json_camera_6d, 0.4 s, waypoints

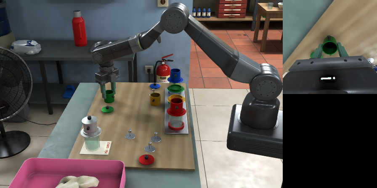R -157 -1 1494, 3 89 46, 69 -35 64, 49. Base. Camera 748, -2 -88 -47
{"arm": {"position": [-0.157, -0.001, 1.494], "rotation": [-0.727, -0.302, 0.616, 0.686, -0.354, 0.636], "gripper": 0.049}, "base": [0.000, 0.000, 0.000]}

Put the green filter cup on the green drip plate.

{"arm": {"position": [-0.157, -0.007, 1.491], "rotation": [-0.727, -0.308, 0.613, 0.686, -0.357, 0.634], "gripper": 0.039}, "base": [0.000, 0.000, 0.000]}
